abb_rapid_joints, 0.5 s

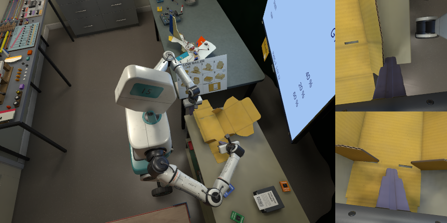R joints 64 39 -75 87 -83 66 -55, 488 -80 19, -4 54 -84, 100 7 0, 0. L joints 90 54 -104 124 -93 77 -15, 344 192 43, -6 -6 -100, -99 -8 7, 0. Torso joints 343. Base. Camera 106 -502 1303, 5 51 -86, 98 -20 -7
T_ROB_R: MoveAbsJ [63.8,38.9,-75.5,86.8,-83.4,65.8,-54.7], vmax, fine, tool0;
T_ROB_R: g_MoveTo 0.0;
T_ROB_L: MoveAbsJ [89.8,53.5,-103.7,123.9,-93.3,76.8,-15.3], vmax, fine, tool0;
T_ROB_L: g_MoveTo 0.0;
Set_torso [342.8];
Set_base [0.0,0.0,0.0];

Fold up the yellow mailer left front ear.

T_ROB_R: MoveAbsJ [62.7,37.9,-76.5,85.2,-84.6,64.8,-55.2], vmax, fine, tool0;
T_ROB_L: MoveAbsJ [89.3,50.7,-101.5,109.1,-88.1,72.7,-28.0], vmax, fine, tool0;
T_ROB_L: g_MoveTo 0.3;
Set_torso [341.8];
Set_base [0.0,-0.1,0.0];
